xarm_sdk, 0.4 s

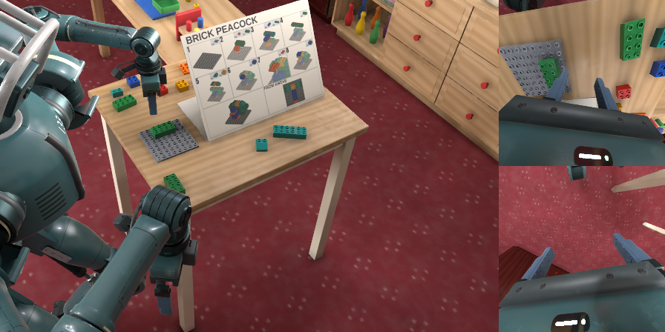R 382 -167 213, 0 0 -100, 0 100 0, 110. L 188 468 63, 0 0 -100, -32 95 0, 50. Base. Camera 523 -663 1077, -3 68 -74, 99 10 6
right.set_servo_cartesian([381.9, -166.9, 213.1, 180.0, 0.0, 179.9])
right.set_gripper_position(850)
left.set_servo_cartesian([187.7, 468.5, 62.8, 179.8, -0.1, -161.4])
left.set_gripper_position(385)
base.move(0.0, 0.0, 0.0)

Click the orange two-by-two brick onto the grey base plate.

right.set_servo_cartesian([381.8, -166.9, 212.9, 180.0, 0.0, 179.9])
left.set_servo_cartesian([180.6, 553.0, 64.5, 180.1, -0.2, -192.0])
